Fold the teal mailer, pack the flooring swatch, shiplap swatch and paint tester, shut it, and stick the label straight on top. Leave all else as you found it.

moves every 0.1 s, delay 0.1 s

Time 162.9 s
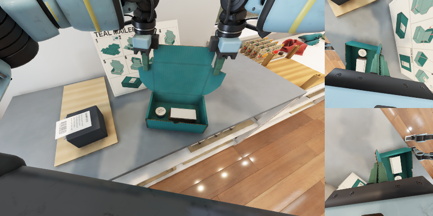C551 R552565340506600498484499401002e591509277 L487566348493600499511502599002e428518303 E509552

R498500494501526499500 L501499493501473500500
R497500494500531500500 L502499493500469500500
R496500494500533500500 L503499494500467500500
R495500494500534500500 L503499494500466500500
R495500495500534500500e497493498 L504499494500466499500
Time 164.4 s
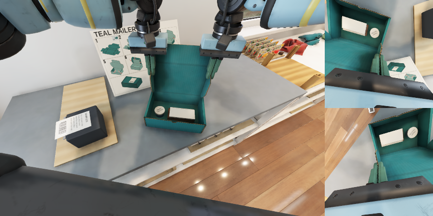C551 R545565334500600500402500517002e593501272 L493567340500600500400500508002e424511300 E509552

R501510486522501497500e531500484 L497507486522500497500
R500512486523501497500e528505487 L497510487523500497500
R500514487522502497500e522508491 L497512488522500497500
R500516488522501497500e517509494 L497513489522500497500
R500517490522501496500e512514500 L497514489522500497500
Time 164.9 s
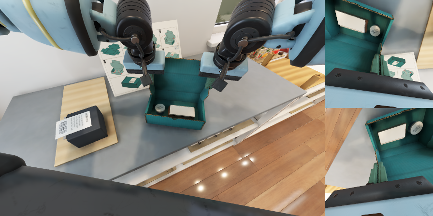C551 R544571326505591541402497518002e606503266 L492573333505591540400502509002e414507296 E509552

R500518491521501496500e505515505 L497516491521500497500
R500519493520502497500e499513508 L498517493521501497500
R501520495520502497500e494513511 L498518494521501497500
R501520496520501497500 L498519495521500497500
R501521497520501497500 L499519497520500497500
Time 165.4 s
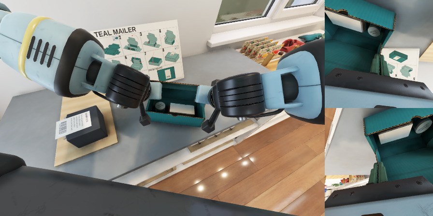C551 R543580322509567573401496516002e606511271 L491582329510567573401503511002e417512299 E509552

R501521499519502497500 L499519499519500497500
R501518500517502498500e483525518 L499517499517501497500
R501515500513501498512 L499514499513501498512
R501509500507501499500 L499508500507500499500
hold
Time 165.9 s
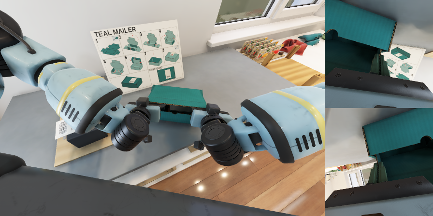C551 R543589321512542590401495516014e599522278 L491590328513542590401505513013e425524304 E509552

hold
L500500499
hold
hold
R500494490499500499500 L498495491
R501489482497500498500 L495490483498500502500e499490498
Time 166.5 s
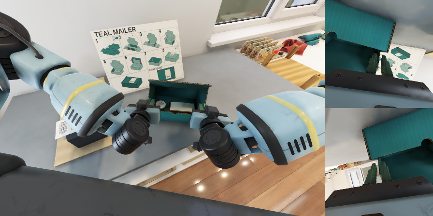C551 R543589321513541590401495516014e599522278 L490590328513541590401505513014e424524304 E509552

R507490484492500496500 L490490486494501506500e493482494
R515494492487499493503e513477486 L485494495491501510500e484478491
R521496500486498494500e522477479 L481496504489501510500
R525496505487498497504e532487474 L479497511488502508510
R525493509488497501500e540497470 L478496520487501502500e451497481
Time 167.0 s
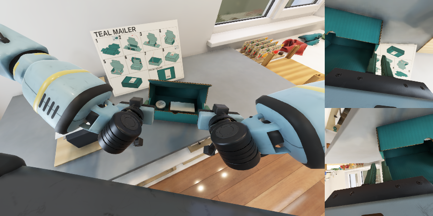C551 R550585316515556581401507514021e609513269 L483586324508555583401493515014e414514299 E509552

R520488511490496503500e540505468 L479495526486500496520e447506481
R510482505492492498500e528505476 L483495529484499496500e461503482
R501478498493488492500e513494484 L489494528483499500517e479502489
R497477494493487489500e504487489 L492494526482500501500e492500495
R496476494493487488503e502490492 L493495525482500502517
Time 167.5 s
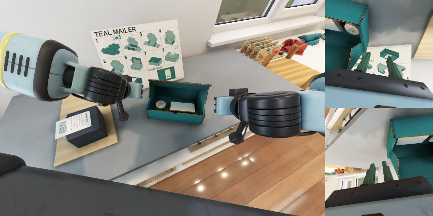C551 R557576318508569572401514498021e621511257 L474584339509577563401499515055e397515292 E509552

R496476494493486488500e503492492 L495494525483500502500
R496476494493486489500e503495493 L499496524483500501510
R496475494494487489500e501495495 L511501523483501498500
R497476494493487488500e499496498 L521506521483502495508
R497476495493487488500e499496499 L527507521483502493500
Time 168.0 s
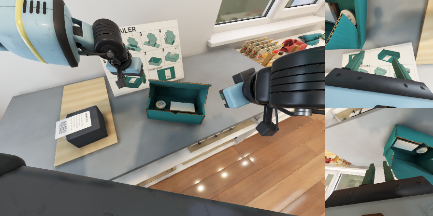C551 R554562314507576565411534470024e622508254 L476583352510594534401504516086e406516297 E509552

R496478495494487489500e498499502 L528508521484502493508
R493480495495487489503 L528508520484502494500
R489484496496487488500e489493508 L528508519485501494505
R479490499498486488500 L530512514487501494500
R470497502500486488500 L532515509490501495500
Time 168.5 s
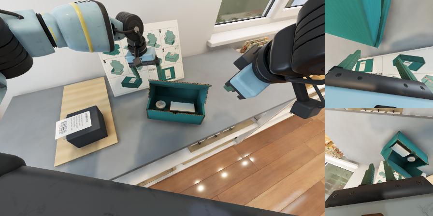C551 R550552312509580560431548446027e617505258 L491587362522597503403521515100e428528306 E509552

R466499503501486488500 L536520499494501497500
R465500503502486488500 L539525490
R465500502502486488500 L534523488
R465500502502485488500e465488514 L526518490
R465500503502485488500 L514510495
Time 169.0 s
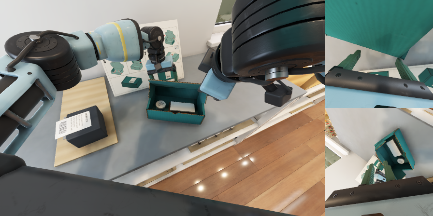C551 R531551313511576564461562432027e599499268 L511598360526597495405526514100e444536307 E509552

R466500502502486488500 L505504499
R470500502502488490500e472500512
R477500502501491492500e480508513
R488501501500495496500e490508509
R496500500501498499500
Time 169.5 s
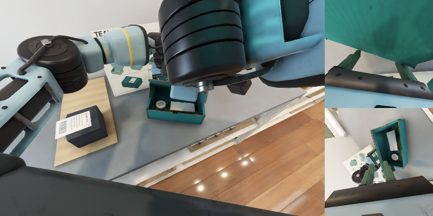C551 R516551314511572568489569429027e586499274 L513600359526597496405526514100e445536307 E509552

hold
R500500500500500500500
hold
R500500501
R503501510498499500500 L498501500500499500500
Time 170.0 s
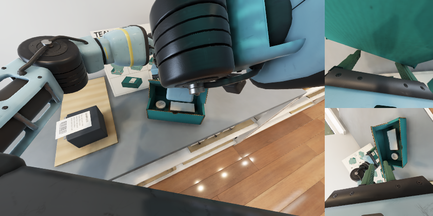C551 R515552314510572569489569429027e586499274 L513600359526597496405526514100e445537307 E509552

R505504520496499501493 L496502500
R505510523496500501500 L497502501500499500500
R504515520
R502511512499499500500 L499500500
R502508507500500500480
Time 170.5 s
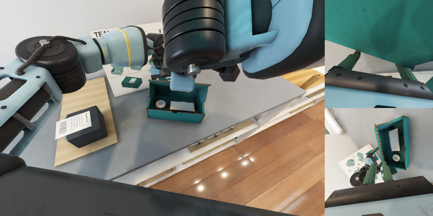C551 R517555323509575565490566425020e588504276 L512601360526597497404526513100e444537307 E509552

hold
hold
hold
R502509506
R501512504507501499500
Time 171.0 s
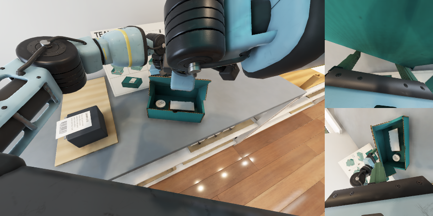C551 R517554323508575565490566425000e588504276 L512601360526597498404526513100e444537307 E509552

R501515502514501498500
R501516501517500497500
R501516501517500497500
R500516502517500497500
R500516502518500497500e481504507
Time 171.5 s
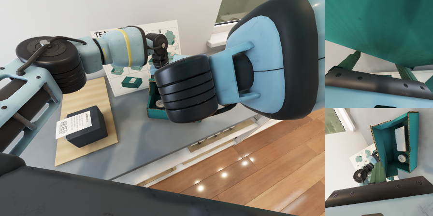C551 R517558320511552584493585448000e583504278 L512601360526597498404526512100e444537307 E509552

R500514502518500497500
R500510502518500497500
R500509501517500497500e474503506
R500508500516500498500e470498503
R500503500507500499500e484494499
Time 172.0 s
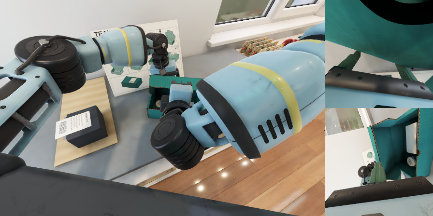C551 R517563319513522597497598479000e569505281 L512601360526597497404526512100e444537307 E509552

R500499501495500501500
R501497502487500502500
R501496502483500502500e525497495
R501496502482500502500e526498495
R500497501483500503513e521498495
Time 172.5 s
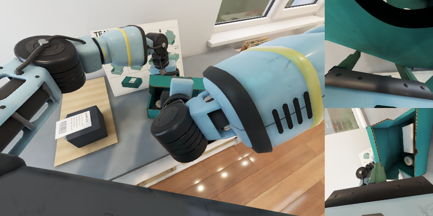C551 R517562320512542590495591458000e578503278 L512601360526597497404526512100e444536307 E509552

R500497501489500502500
R500499501495500501500
hold
R500500499
R499493493499500500500
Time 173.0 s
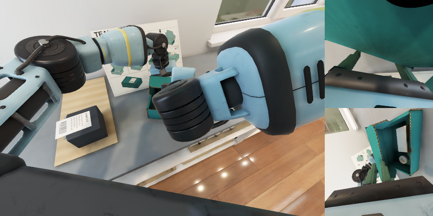C551 R517561320511552585493586449013e581502277 L512601359526597497404526513100e443536307 E509552

R498486487497500501500
R499489489497500501500
hold
hold
R499500500500500500487
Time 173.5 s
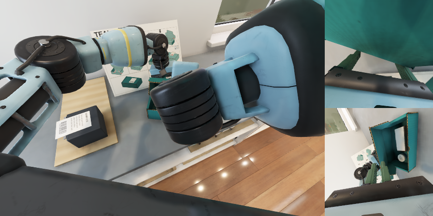C551 R516557316511554583493584446013e582500275 L512601359526597496404526513100e443537307 E509552

hold
hold
hold
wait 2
R501503508
R502509513
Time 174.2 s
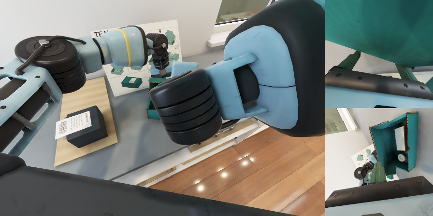C551 R516557316511554583493584446000e582500276 L512601359526597496404526513100e444537307 E509552

R501522500501500500500
R498533485502500499500
R498538485503500499500e480517512
R499538493504500499500
R500536500504500499500
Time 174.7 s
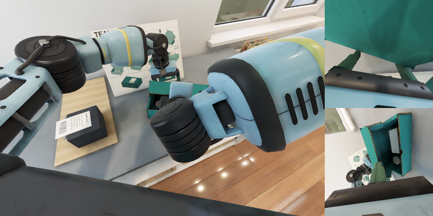C551 R516571314511551585493586449000e575508281 L512601359526597497404526513100e444537307 E509552

R501532506504500499500
R502525511505500500500
R503520514504500500500
R503514517502501499500
R504509520501501499500
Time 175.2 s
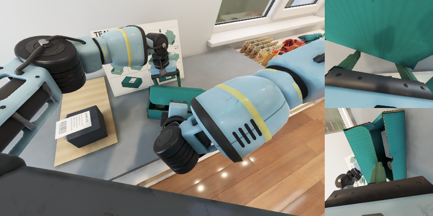C551 R516585318511544589494590456000e572518285 L512601359526597496404526513100e444536307 E509552

R504504521e502499499
R503500518499500500500e504495498
R500497498495500501500
R498494480491500502500
R497489476489500502500
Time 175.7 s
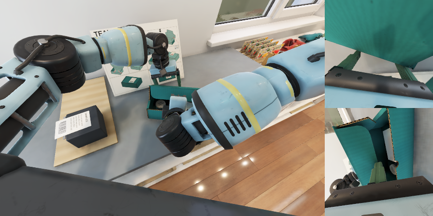C551 R517585322511548587493588452000e574515284 L512600359526597496404526513100e443536307 E509552

R497485482489500501500
R498484486490500501500
R498483487490500502515
R499482491489500502500
R499480495488500501530
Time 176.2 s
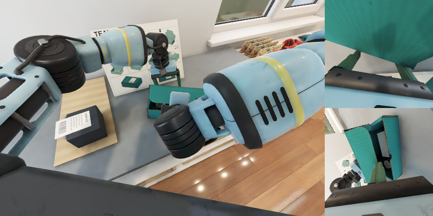C551 R516577313510565576491576436006e581508280 L512600359526597496404526513100e443536307 E509552

R499479496487500501500
R499481497488500502500
R499489498493500502500
R500496499
hold
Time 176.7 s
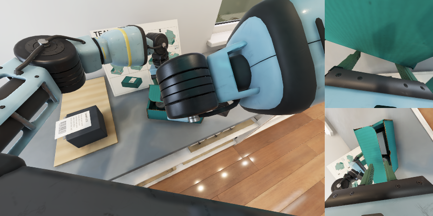C551 R515568311508578562489563423030e585505277 L512601359526597496404526513100e443536307 E509552

hold
R501494508495500500516e503497498
R501488516490499501526e506497497
R502489520488499502500
R503494521487500502500
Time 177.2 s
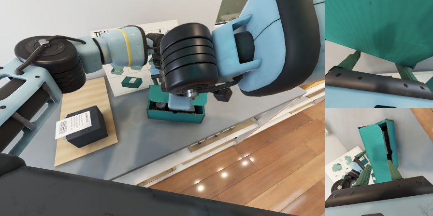C551 R516565317507585553489553416056e587505277 L512601359526597496404526513100e444537307 E509552

R502498521487500502500
R502503519489500501500
R502510516493500501500
R502517512497500501500
R502518508499500500500
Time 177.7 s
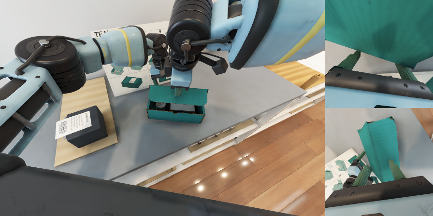C551 R517568327504593537488538408056e587511280 L512601359526597496404526513100e444537307 E509552

R501517505
R501515505
R501515506
R501517506
R501520505
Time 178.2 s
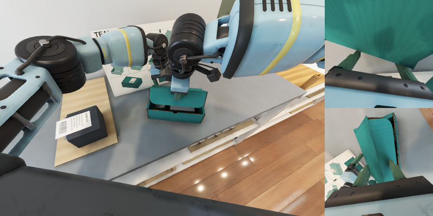C551 R517577329504593537488537408056e586516282 L512601359526597496404526513100e444537307 E509552

R501522503
R501521501
R500519499e498505502
R500517497500500500510
R499512493493500501500
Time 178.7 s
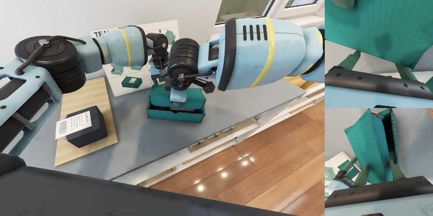C551 R517587329504593536488537408058e586520283 L512601359526597497404526513100e444537307 E509552

R499510489486500501518
R499509488482500502500
R498509489482500503500
R499512492486500502500
R499512495490500501500
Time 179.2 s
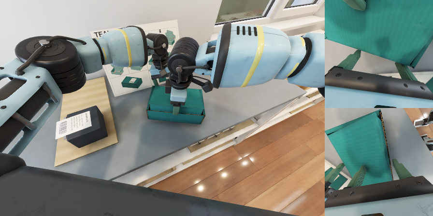C551 R517591324501599510487510401076e585526285 L512601359526597496404526513100e444537307 E509552

R499511497
R500508498498500500503
hold
R500502499
hold
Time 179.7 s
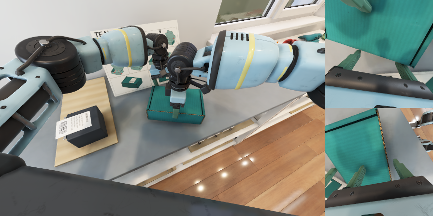C551 R517595323501600506487506401079e584529285 L512601359526597496404526513100e444537307 E509552

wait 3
R500494500499500500497 L496490502500500500491
R503485501499500500489 L490477504500500500472
R512476506 L482464505501503500500
R523473511499500500483 L476458502501508501485
R535477517 L471466490502517502500
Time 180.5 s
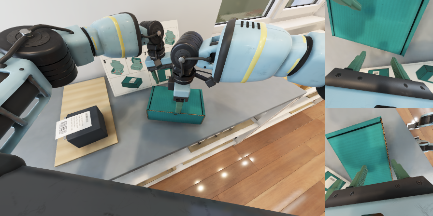C551 R522586326501600505487505401054e587525284 L505587361525597496405525519064e438530307 E509552

R543483521498500501480 L468480477504527504495
R547485523 L464489470505532505500
R547486523498500500481 L463491468505535505494
R546486523e511495494 L462492466505536505500e459489488
R542487521498500500492 L462493466505536505494e461490486
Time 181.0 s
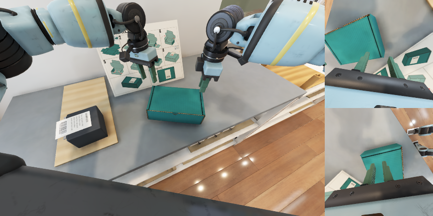C551 R547577338500600501488501401018e598523279 L485579345514599494431514571053e416522302 E509552

R532490515 L463493467505536505500e462492484
R521494510 L463492467505536505495e463495483
R510497505 L463492467505536505500e462496480
L461494468506535504500e461499477
L457496469509533501500e451506468
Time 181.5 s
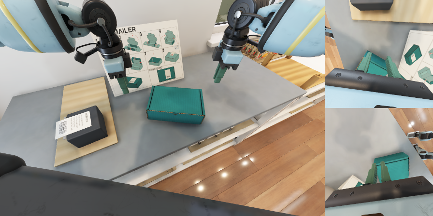C551 R557574343499600500488500401012e599523278 L464575327503600500491501600042e394519291 E509552

L453499471512531497496e442513456
L451501473514528494500e440521445
R500500500 L452501474514525492500e442527434
L453502474513523492500
L454501475514523492500
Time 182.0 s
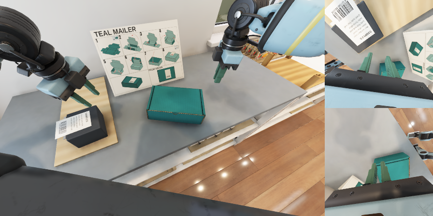C551 R557574343500600500488500401012e599522278 L436575311522595522543471585038e364532259 E509552

L455502476514523492500
L455501475513522492497
L455501474513522492500e495536421
L456503474514522491500e505537429
L457505476514522490500e511534440
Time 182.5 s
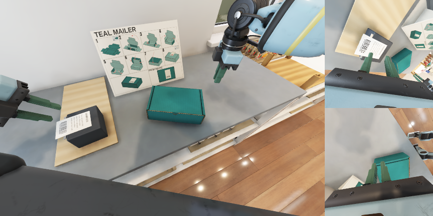C551 R557574343500600500488500401012e599523278 L415575298546583530563445555035e356552215 E509552

L465513480516518487500e516533448
L479523487517511481500e520536457
L489527493514505479500e520534470
L496522498510502483500e514522483
L500514501506500490500e507509491
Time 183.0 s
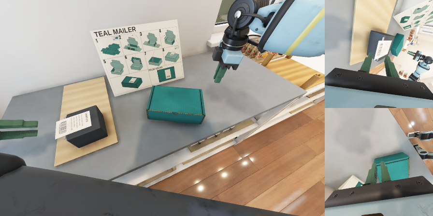C551 R557574343500600500488500401012e599522278 L404586292575553538548415524035e366569195 E509552

L500506501
L500501500
hold
hold
L505503502500501500500
L513508505
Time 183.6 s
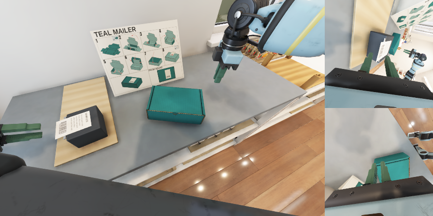C551 R557574343500600500488500401012e599523278 L404587292577550540545413523035e366569194 E509552

L518510508500501500500
L518508508
L514505507e494491507
L510503505e494488505
L506502502e496491504
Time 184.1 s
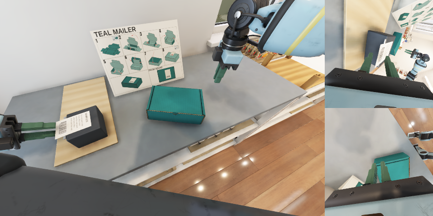C551 R557574343500600500488500401012e599522278 L413591296578550539545413522035e364566198 E509552

L502501501e499498501
hold
L500500500500500500465
hold
hold
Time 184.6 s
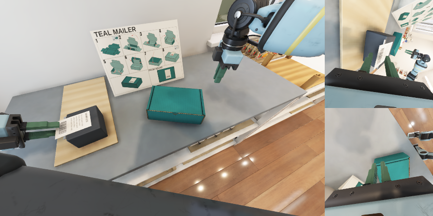C551 R557574343500600500488500401012e599522278 L414591296577550539545413522021e363566198 E509552

hold
hold
L501501500
L502495501
L503488501
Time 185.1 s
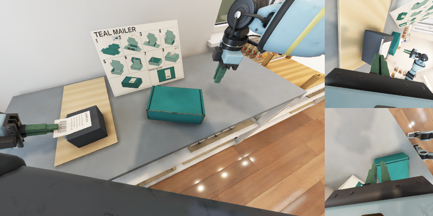C551 R557574343500600500488500401012e599523278 L414589297578548539543412521001e363566198 E509552

L503481501
L502473501
L500469500e497495504
L498468498e498497503
L495470498e499500505
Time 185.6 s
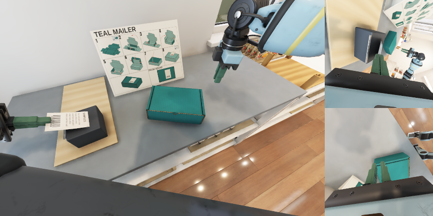C551 R557574343500600500488500401012e599522278 L414576297577550539545414522000e362562200 E509552

L496480498e499499502
L498492499
hold
hold
hold
